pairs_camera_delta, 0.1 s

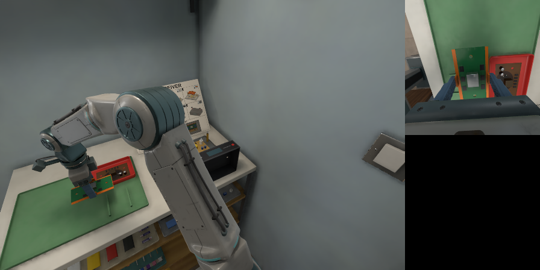R -393 180 640, 0 79 61, -50 -53 68, 71. Base. Camera 1485, 0 -79 -61

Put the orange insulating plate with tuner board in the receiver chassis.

position x=+43 y=-24 z=+31 rotation rx=+0.0 ry=+0.1 rz=-0.1 grip=-2 | base forward=+0 left=+0 turn_left=+0.0
